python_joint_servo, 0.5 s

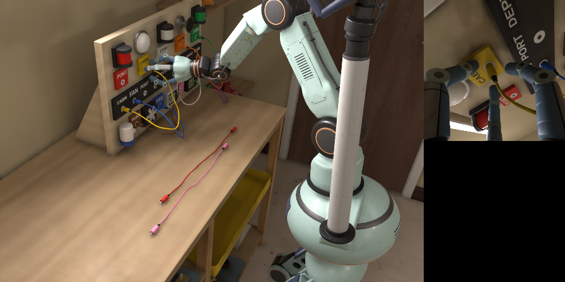R joints 19 25 112 136 53 89, 657 -86 265, 95 25 -18, -31 83 -46, 43, tips 0 -35 148, 23 13 146, -23 13 146. Torso joints 283. Base. Camera -104 1043 877, 34 -76 -56, -90 -44 4
arm.servo_j([0.334, 0.437, 1.950, 2.367, 0.921, 1.547])
arm.gripper.move(0.043)
arm.move_thumb(0.000, -0.035, 0.148)
arm.move_index(0.023, 0.013, 0.146)
arm.move_middle(-0.023, 0.013, 0.146)
torso.move(0.283)
base.move(0.000, 0.000, 0.000)

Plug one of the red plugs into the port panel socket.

arm.servo_j([0.486, 0.198, 2.258, 2.182, 1.045, 1.545])
arm.gripper.move(0.027)
arm.move_thumb(0.000, -0.021, 0.147)
arm.move_index(0.019, 0.011, 0.146)
arm.move_middle(-0.019, 0.011, 0.146)
